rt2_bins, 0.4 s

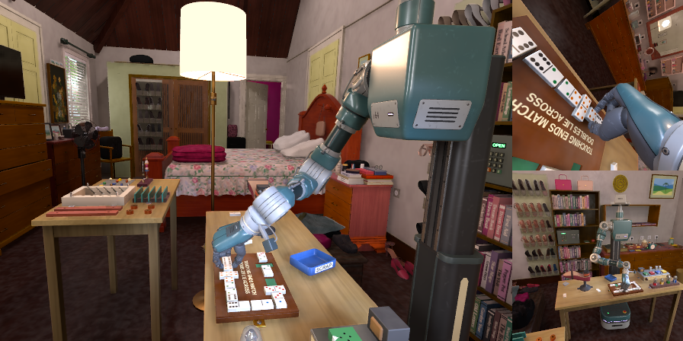R 463 -45 832, 4 -43 -90, 99 14 -2, 11, tips 15 28 124, 15 62 126, 7 45 65, -10 42 58, -21 41 52. Base. Camera 411 699 1217, -2 -99 -17, -100 2 3

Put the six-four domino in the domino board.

0 128 128 127 130 130 126 227 128 121 129 127 134 130 128 128 128 128 128 128 128 128 128 128 128 128
